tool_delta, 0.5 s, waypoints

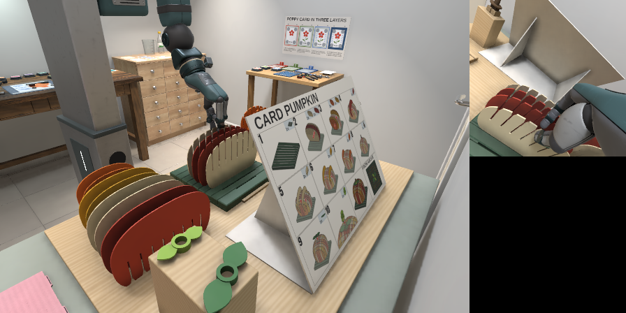R -45 257 640, 4 100 -3, 68 -5 -73, 0, tips 15 35 124, 16 58 126, 7 43 73. Base. Camera 1246, 1 47 88, 100 -1 0

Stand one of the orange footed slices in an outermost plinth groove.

R502491475499501500503t500498500i500502499m500500500 B500500500
